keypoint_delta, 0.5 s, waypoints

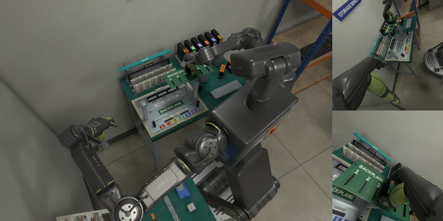R 99 932 826, 0 100 0, -42 0 91, 29, tips 15 16 124, 15 76 125, 6 45 63, -10 42 56, -22 42 51. L -262 865 412, 2 100 0, -37 1 -93, 96, tips 15 12 123, 21 -106 124, 4 -106 125, -13 -107 122, -28 -104 102. Base. Camera 1136, -2 85 53, 100 2 0

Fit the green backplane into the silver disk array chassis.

R410527421495501515506501486t501522496i503478495r500500500l500500500 L500500500 B500500500
